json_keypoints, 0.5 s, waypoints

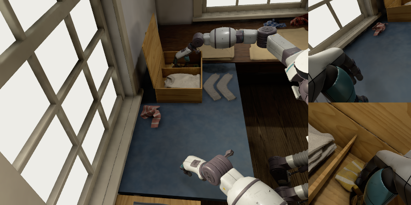R 770 -717 39, 4 0 -100, 100 0 4, 29, tips 22 33 153, 30 83 155, 6 83 155. L 638 273 154, -8 -15 -99, -87 50 0, 40, tips 21 -28 153, 30 -88 155, 6 -88 155. Base. Camera 633 882 1156, 18 -72 -67, -98 -14 -11
{"right": {"points": [764.9, -716.6, 159.1, 745.4, -716.5, 38.2, 794.2, -716.5, 40.1], "thumb": [21.5, 33.3, 153.0], "index": [29.7, 82.5, 154.7], "middle": [5.7, 82.5, 154.6]}, "left": {"points": [648.5, 290.5, 272.1, 612.2, 287.6, 153.9, 664.4, 257.5, 153.9], "thumb": [21.0, -27.6, 153.1], "index": [29.7, -88.3, 154.6], "middle": [5.6, -88.2, 154.5]}, "base": [0.0, 0.0, 0.000]}

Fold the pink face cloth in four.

{"right": {"points": [763.3, -716.3, 159.0, 742.0, -716.1, 38.5, 790.6, -716.1, 39.6], "thumb": [21.5, 32.7, 153.4], "index": [29.6, 82.2, 154.4], "middle": [5.8, 82.1, 154.5]}, "left": {"points": [648.5, 290.5, 272.1, 612.1, 287.6, 153.9, 664.5, 257.4, 154.0], "thumb": [21.1, -27.3, 153.1], "index": [29.7, -88.4, 154.5], "middle": [5.6, -88.3, 154.5]}}
